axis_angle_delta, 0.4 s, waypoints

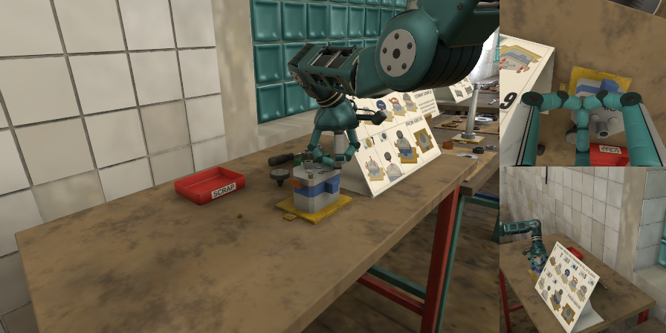R 517 -171 90, -1 1 -100, 18 98 1, 6, tips 0 -11 134, 9 5 135, -10 6 135. Base. Camera 70 353 346, 79 -51 -34, -56 -82 -8

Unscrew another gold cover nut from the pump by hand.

position: 0.0 0.0 0.0; rotation: -0.04 -0.01 -1.00 8.5; gripper: 0.9; thumb: 0.0 -0.2 0.0; index: 0.1 0.1 0.0; middle: -0.1 0.1 0.0
base: 0.0 0.0 0.0
